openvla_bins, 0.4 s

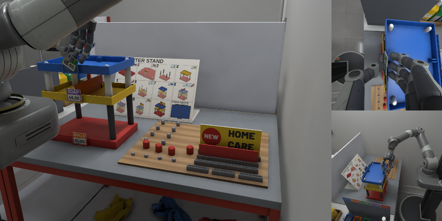R -323 -191 1002, -33 76 56, 39 -43 81, 13, tips 0 -19 175, 30 17 178, 0 17 178, -30 17 178. Base. Camera 491, -1 -94 -33

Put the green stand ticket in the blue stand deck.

128 129 129 128 128 128 15 128 131 128 128 125 128 128 126 128 128 126 128 128 128 128
